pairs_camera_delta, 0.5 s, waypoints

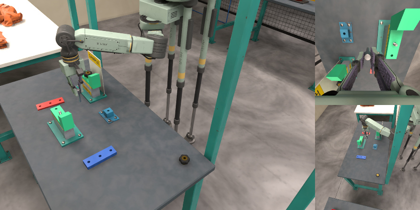R -347 -67 1092, -3 76 64, -78 39 -49, 16. Base. Camera 1632, 3 -77 -63

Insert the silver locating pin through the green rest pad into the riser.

position x=-100 y=+19 z=-26 rotation rx=-0.9 ry=-0.2 rz=+0.2 grip=-16 | base forward=+0 left=+0 turn_left=+0.0
